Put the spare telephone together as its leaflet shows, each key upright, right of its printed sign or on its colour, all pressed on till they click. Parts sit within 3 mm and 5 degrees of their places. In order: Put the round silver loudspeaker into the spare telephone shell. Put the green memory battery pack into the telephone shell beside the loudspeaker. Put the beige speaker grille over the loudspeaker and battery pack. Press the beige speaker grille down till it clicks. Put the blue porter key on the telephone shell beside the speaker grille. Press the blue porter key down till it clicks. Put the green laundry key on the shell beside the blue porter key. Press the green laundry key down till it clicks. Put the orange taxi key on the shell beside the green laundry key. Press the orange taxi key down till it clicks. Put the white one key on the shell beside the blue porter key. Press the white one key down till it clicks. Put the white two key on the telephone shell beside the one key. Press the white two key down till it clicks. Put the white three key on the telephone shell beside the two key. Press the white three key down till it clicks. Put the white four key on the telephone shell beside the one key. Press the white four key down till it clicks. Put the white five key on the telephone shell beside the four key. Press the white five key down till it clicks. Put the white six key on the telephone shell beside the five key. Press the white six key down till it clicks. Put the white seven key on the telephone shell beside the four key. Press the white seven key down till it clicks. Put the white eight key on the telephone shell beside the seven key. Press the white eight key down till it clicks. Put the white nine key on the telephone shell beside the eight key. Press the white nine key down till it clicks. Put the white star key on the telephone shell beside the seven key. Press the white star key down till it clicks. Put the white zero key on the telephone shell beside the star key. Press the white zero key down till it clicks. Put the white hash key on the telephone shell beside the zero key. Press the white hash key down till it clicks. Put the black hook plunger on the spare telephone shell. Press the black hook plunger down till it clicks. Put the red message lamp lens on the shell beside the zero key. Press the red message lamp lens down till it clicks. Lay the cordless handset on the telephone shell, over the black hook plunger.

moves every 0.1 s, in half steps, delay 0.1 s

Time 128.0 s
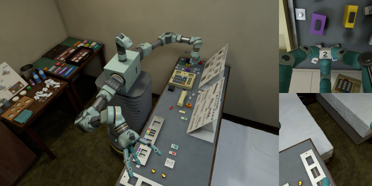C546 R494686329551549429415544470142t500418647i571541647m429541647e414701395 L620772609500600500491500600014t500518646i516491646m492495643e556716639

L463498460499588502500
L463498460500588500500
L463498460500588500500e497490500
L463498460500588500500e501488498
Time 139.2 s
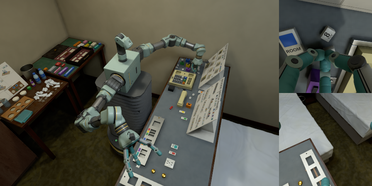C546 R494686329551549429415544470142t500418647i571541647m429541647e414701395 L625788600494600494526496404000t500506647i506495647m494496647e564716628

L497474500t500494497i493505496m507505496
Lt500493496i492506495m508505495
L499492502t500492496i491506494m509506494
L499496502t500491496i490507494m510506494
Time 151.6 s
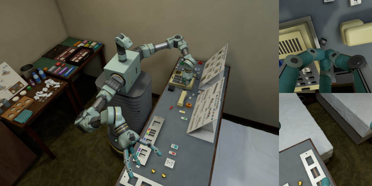C546 R494686328551549429415544470142t500418647i571541647m429541647e414701395 L590772535501600505482505402000t500507647i507496647m494496647e573705604

L528518383506538499500t500496498
L524530405504532501500m505503497
L517534435503524500500
L508524466
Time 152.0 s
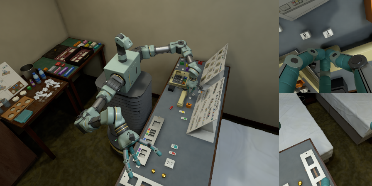C546 R493686328551549429415544470142t500418647i571541647m429541647e414701395 L595776516501600508462508408000t500507647i507496647m494496647e577705581

hold
L500500500498502499500
hold
hold
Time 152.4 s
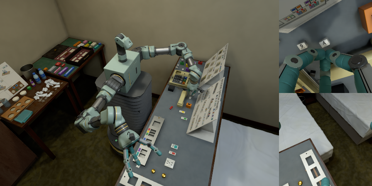C546 R493686329551549429415544470142t500418647i571541647m429541647e414701395 L596778513502600509458509409000t500507647i507496647m494496647e577707575

L499524502
L500546503m505502497
L500556503
L500546503t500497498
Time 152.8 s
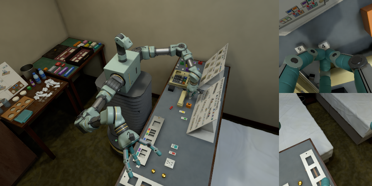C546 R493686329551549429415544470142t500418647i571541647m429541647e414701395 L596784513502600508458508409000t500507647i507496647m494496647e577710575

L500530503
L499516504
L503506520
L505502536
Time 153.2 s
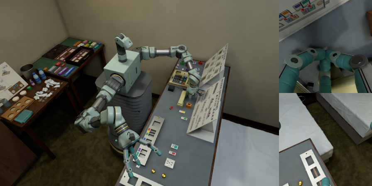C546 R493686329551549429415544470142t500418647i571541647m429541647e414701395 L596788513502600508458508409000t500507647i507496647m494496647e577713575

L509502552
L511502558
L513502560i496502498
L512500557
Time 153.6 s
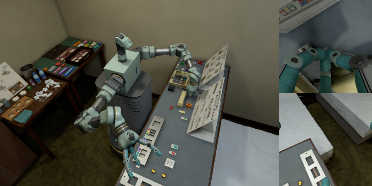C546 R493686329551549429415544470142t500418647i571541647m429541647e414701395 L598788521502600508459508409000t500508647i507497646m494497646e577712583

L509496542
L504492525
L500482510
L499472504
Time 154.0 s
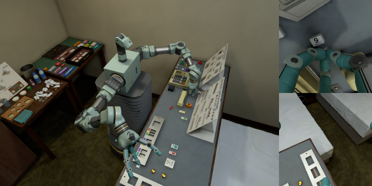C546 R494686329551549429415544470142t500418647i571541647m429541647e414701395 L599787526502600508458508409000t500508647i507496647m494496647e577712587

L499474502
hold
hold
hold
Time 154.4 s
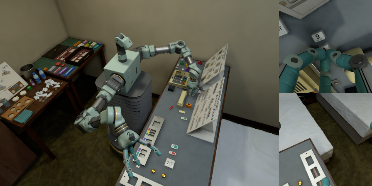C546 R493686329551549429415544470142t500418647i571541647m429541647e414701395 L599785526502600508458508409000t500508647i507496647m494496647e577710587

hold
L498470503500494500500t500499498i497501498m503501498
L498444503497486500500t500507500i504498500m495496500
L497428508494468498500t500516500i512493500m487491500
L494436511491450498500t500517500i514492500m484490500
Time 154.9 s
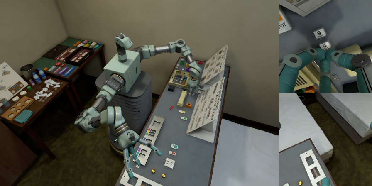C546 R494686329551549429415544470142t500418647i571541647m429541647e414701395 L599780526502600508463508408004t500511646i509496646m492494646e577708588

L493472512488438499500t500511500
L493512512489434502500m494497500
L494548511492446501500i502499500
L497562508494462501500
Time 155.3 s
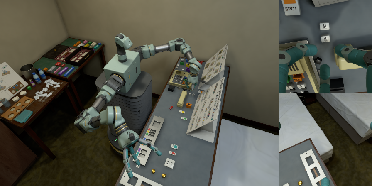C546 R493686329551549429415544470142t500418647i571541647m429541647e414701395 L598777528500600502499502400034t500525646i521488646m479486646e576709594

L498548503496478499500t500499500m500501500
L499526502497490500500
hold
Lm501501500
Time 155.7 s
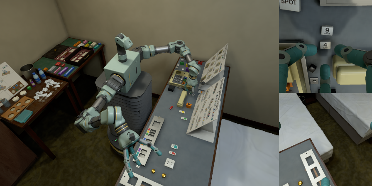C546 R493686329551549429415544470142t500418647i571541647m429541647e414701395 L598784528500600500508500400033t500525646i521488646m479487646e576713594

hold
hold
L498516503500502500500
L498532503500504500500
L498540503
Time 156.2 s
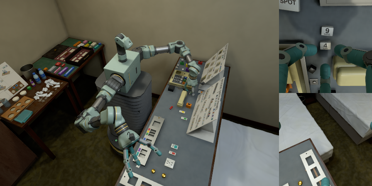C546 R493686329551549429415544470142t500418647i571541647m429541647e414701395 L598785528500600500508500400032t500524646i521488646m479488646e576714594

L500534503
L500522503
L499512502
hold
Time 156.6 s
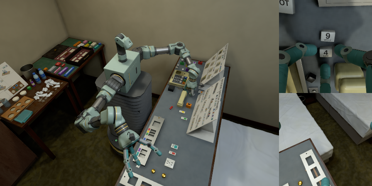C546 R493686329551549429415544470142t500418647i571541647m429541647e414701395 L598790528500600500507500400032t500524646i521488646m479488646e576717594

L498502503
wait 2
Li499500500
Lt500496499i495502498m505503498
Lt500493497i491505496m509505496
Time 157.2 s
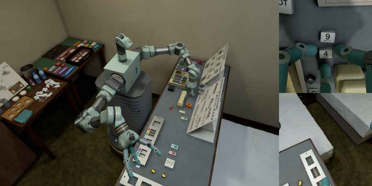C546 R493686329551549429415544470142t500418647i571541647m429541647e414701395 L598791528500600500507500400032t500524646i521488646m479488646e576718594

L499498502i491505496m509505496
Lt500495499m506504498
Li496503499
Lt500496499i497504499
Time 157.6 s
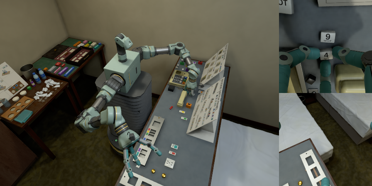C546 R493686329551549429415544470142t500418647i571541647m429541647e414701395 L598791528500600500507500400017t500520645i514490644m489493643e576718594

Lt500495499i496505499m502501500
Lt500495498i496506498
Lt500494498m502501500
L499496502i495507498
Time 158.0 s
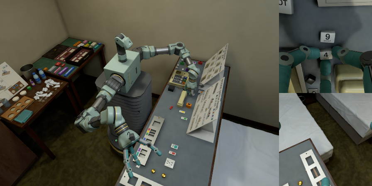C546 R493686329551549429415544470142t500418647i571541647m429541647e414701395 L598791528500600500507500400015t500519645i514490645m490494643e576718594

L499486502
L498470503t500494498i495507497m501501499
L498440503
L497414510
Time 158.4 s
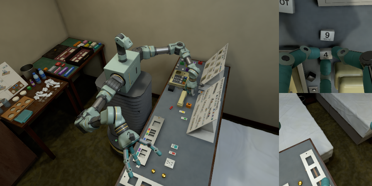C546 R493686329551549429415544470142t500418647i571541647m429541647e414701395 L598787528500600500506500400014t500519646i514490645m491495642e576715594

L489406542
L479418582500498500500
L469444617
L464468638i496508496m501500500
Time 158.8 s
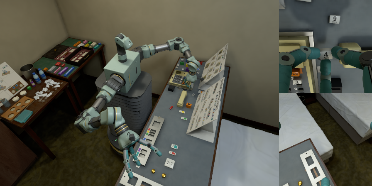C546 R493686328551549429415544470142t500418647i571541647m429541647e414701395 L595774538500600500507500400014t500519646i514490645m491495642e573707605

L460486645500498500500
L459496647
L459504644
L461514638
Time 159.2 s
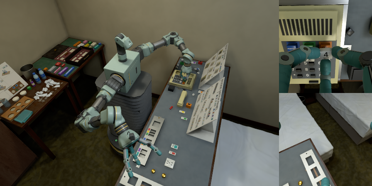C546 R493686329551549429415544470142t500418647i571541647m429541647e414701395 L590773559500600500508500400014t500519646i514491645m491495643e566707622

L468528616500498500500
L475540589
L485534554
L492520527502500501500
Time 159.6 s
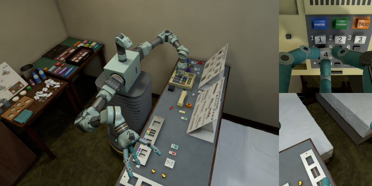C546 R493686329551549429415544470142t500418647i571541647m429541647e414701395 L585777577501600499509499400014t500519646i514491645m491495643e555710639

L496506509i495509497m500500501
hold
Lt500493497i496508497m501501499
hold
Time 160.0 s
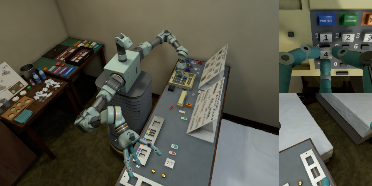C546 R494686329551549429415544470142t500418647i571541647m429541647e414701395 L584779579500600500509500400014t500519646i515491645m491495643e553712642

L499502502500502500500
L499510502500506500500i495508496m500499500
L497516500500508500500
L497516500
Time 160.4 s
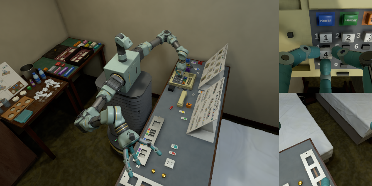C546 R493686329551549429415544470142t500418647i571541647m429541647e414701395 L584780579500600500507500400014t500519646i515491645m492495642e553712641

L499514502m501501499
L498512503
L498510503
Lm500500501
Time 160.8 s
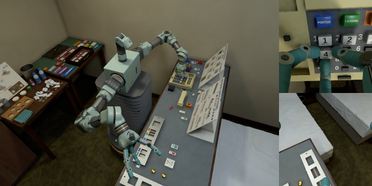C546 R493686329551549429415544470142t500418647i571541647m429541647e414701395 L584783579500600500505500400014t500519646i515491645m492495642e553713641

hold
hold
L499498502t500495498i496506498m500500499
Lt500498499i498502499m500500499
Lt500501500i501500500m499500500
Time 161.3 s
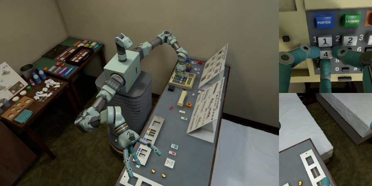C546 R493686329551549429415544470142t500418647i571541647m429541647e414701395 L584783579500600500505500400014t500519646i516491645m492495643e553713641

Lt500502500i502499500m498499501
hold
hold
L499496502m499499500
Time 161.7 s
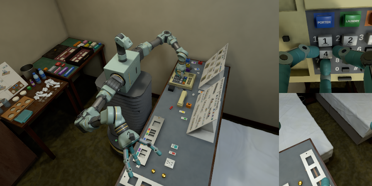C546 R493686329551549429415544470142t500418647i571541647m429541647e414701395 L584783579500600500505500400018t500521646i517490646m491495643e553713641

L499482502
L499470502
L499470502
hold
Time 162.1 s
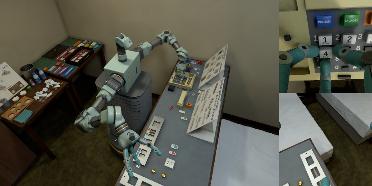C546 R494686329551549429415544470142t500418647i571541647m429541647e414701395 L584781579500600500505500400019t500521646i517490646m490494643e553712642

hold
hold
hold
L502498501t500497501i498501501m498499504
L503498500
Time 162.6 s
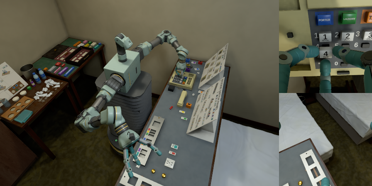C546 R493686329551549429415544470142t500418647i571541647m429541647e414701395 L584779579500600500505500400019t500521646i517490646m490494643e553712642

L504498498t500496501i497502501m499500503
L504496498t500501500i501500500m503502501
L505498496m504503500
L504498498m505503499
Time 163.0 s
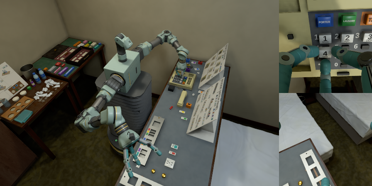C546 R493686329551549429415544470142t500418647i571541647m429541647e414701395 L585779579500600500505500400019t500519647i517490647m488493647e554712641

L503504500m505503500
L502508501m505503500
L500516500t500499500i499500500m503501500
L499522502t500495498i494503498m504502497
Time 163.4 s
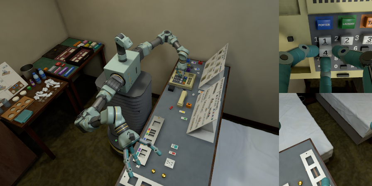C546 R493686329551549429415544470142t500418647i571541647m429541647e414701395 L586780578500600500505500400016t500521647i518490647m494497647e554712640

L499520502t500496500i497502500m502501500
L499508502t500499500i500501500m501501500
L500474503t500497499i496503498m504503498
L500446503t500493497i491506495m508505495
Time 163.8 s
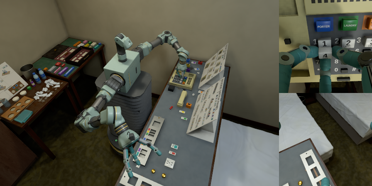C546 R493686329551549429415544470142t500418647i571541647m429541647e414701395 L585782578500600500505500400012t500519647i517490647m496497646e554713640

L500444503t500492496i490506495m509505494
L497462500
L496484502m506504496
hold
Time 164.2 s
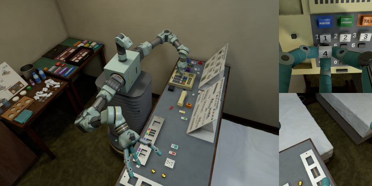C546 R493686329551549429415544470142t500418647i571541647m429541647e414701395 L586775578500600500505500400009t500518646i515490646m498499645e554710641

Li492507495
hold
L490494483500502500500
L474484448500506500500
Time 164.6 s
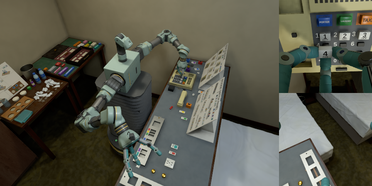C546 R493686329551549429415544470142t500418647i571541647m429541647e414701395 L586775578500600500505500400009t500518646i515491646m498499645e554710641

L456480409500512500500e546480442
L442484378500514500500i492506496m506503497e562480414
L434490362500516500500e570480390
L428494353500516500500
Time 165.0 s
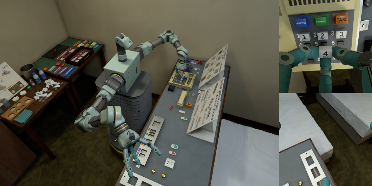C546 R493685329551549429415544470142t500418647i571541647m429541647e414701395 L580773566500600500500500400009t500518646i515491646m498499645e560708633

L426498352499516502500
L425502353497518500500
L430516360497518500500
L435538371497518500500
